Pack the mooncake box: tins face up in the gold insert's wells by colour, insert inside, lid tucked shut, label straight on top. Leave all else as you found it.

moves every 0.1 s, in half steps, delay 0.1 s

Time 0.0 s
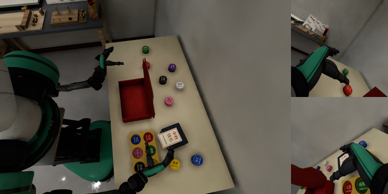C565 R520673264517518597598499483096t515488623i521606624m504606625r487607622l472604602e408691210 L461663395578522559555523419096t515512623i521394624m504394625r487393622l472396602e359689352

hold
R499500497
R499500495 B500501501
R499500490 B500503502
R499500486 B500505502
R499500481500502500500 B500507503
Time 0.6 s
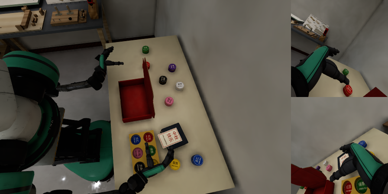C565 R520674264517518597599499483096t515488623i521606624m504606625r487607622l472604602e407691210 L461663396578522559555523420096t515512623i521394624m504394625r487393622l472396602e359689353

R500500477 B500508504
R500498472500502500500 B501510505
R500498468500502500500 B501511505
R498500464 B501512506
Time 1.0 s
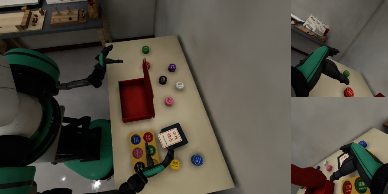C565 R520673264517518597598499483096t515488623i521606624m504606625r487607622l472604602e407691211 L460663400577522560556523420096t515512623i521394624m504394625r487393622l472396602e358689356

R497500461500502500500 B500513507
R498500457500504500500 B500514507
R496500456500504500500 B500515507
R498500454500504500500 B500516508
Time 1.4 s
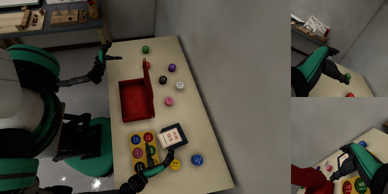C565 R520674264517518597598499483096t515488623i521606624m504606625r487607622l472604602e407690214 L458663406576522561557523421096t515512623i521394624m504394625r487393622l472396602e357689361

R497498451 B501517509
R499500450500504500500 B501518509
R498500447 B501518509
R499500447500504500500 B500518509
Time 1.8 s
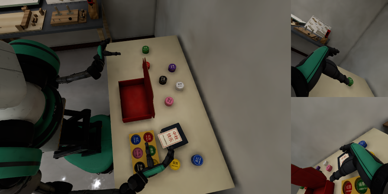C565 R520673264518518597598499482096t515488623i521606624m504606625r487607622l472604602e406689218 L455663415574522563559523423096t515512623i521394624m504394625r487393622l472396602e355689367

R497498446 B500518509
R496500447500504500500 B500518508
R497500447 B501517508
R498500450500504500500 B501517509
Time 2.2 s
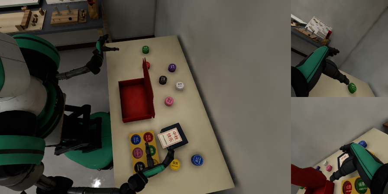C565 R520673264517518597598499483096t515488623i521606624m504606625r487607622l472604602e406688222 L451663424573522565561523424096t515512623i521394624m504394625r487393622l472396602e352689374

R499500448 B501517509
R499500453500502500500 B500516508
R497498456500502500500 B500515507
R497500459500504500500 B500514507
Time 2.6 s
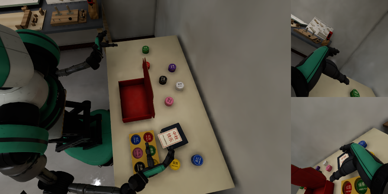C565 R520673264517518597599499483096t515488623i521606624m504606625r487607622l472604602e406687227 L448663433571522567563523425096t515512623i521394624m504394625r487393622l472396602e350689380

R498500462 B500513507
R499500464500502500500 B500512506
R499500467500502500500 B501511505
R499500472 B501509504
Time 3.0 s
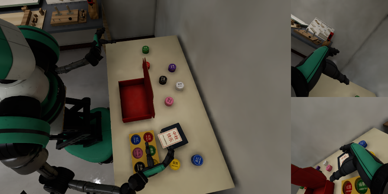C565 R520673264517518597599499483096t515488623i521606624m504606625r487607622l472604602e406686231 L445663440570522568564523427096t515512623i521394624m504394625r487393622l472396602e348689385

R500500477500502500500 B500508504
R499500482 B500506503
R498498486 L498498499 B500505502
R500498493 B500503502
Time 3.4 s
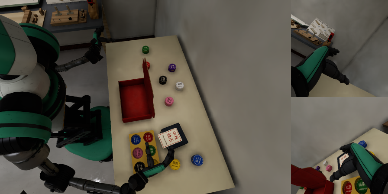C565 R520674264517518597598499483096t515488623i521606624m504606625r487607622l472604602e406686234 L443663444569522569565523427096t515512623i521394624m504394625r487393622l472396602e347689388

hold
hold
R498500499
hold
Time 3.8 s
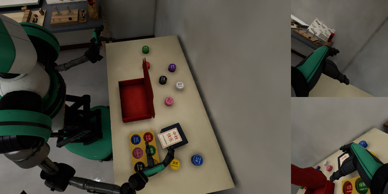C565 R520673265517518597599498483096t515488623i521606624m504606625r487607622l472604602e407686234 L442663445569522569565523428096t515512623i521394624m504394625r487393622l472396602e346689389

hold
hold
E493497
E471488
E439476
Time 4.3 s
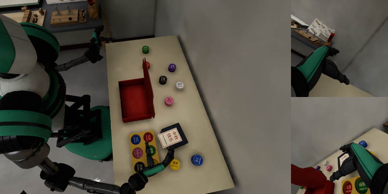C565 R520673264517518597599498483096t515488623i521606624m504606625r487607622l472604602e407686234 L442663445569522569565523428096t515512623i521394624m504394625r487393622l472396602e346689388

E413465
E404462
E419467
hold
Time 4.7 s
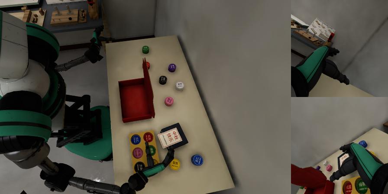C565 R520673264517518597599498483096t515488623i521606624m504606625r487607622l472604602e407686234 L442663445569522569565523428096t515512623i521394624m504394625r487393622l472396602e346689388

hold
hold
hold
hold
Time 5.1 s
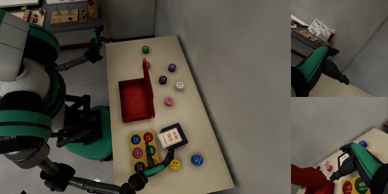C565 R520673264517518597599498483096t515488623i521606624m504606625r487607622l472604602e407686234 L442663445569522569565523428096t515512623i521394624m504394625r487393622l472396602e346689388

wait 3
Li498500500m500513500r500505501
Li496500500m500539491r500528499l501515506
Li495500500m501556468r501560478l505546502
Lm502546454r502559452l507563478
Li498500500m502523460r504534448l506547454
